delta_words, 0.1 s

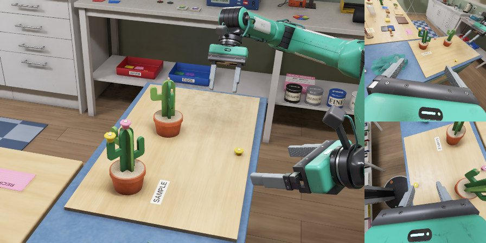R 137 542 1144, -14 81 -56, -96 2 27, 58. L 185 449 628, -64 45 63, 70 -1 72, 110. Base. Camera 750, 1 50 87, 100 -3 0

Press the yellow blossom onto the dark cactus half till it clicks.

R right 31 down 42 near 31 tipaway 3 cw 5 L right 0 tipaway 0 B500500500
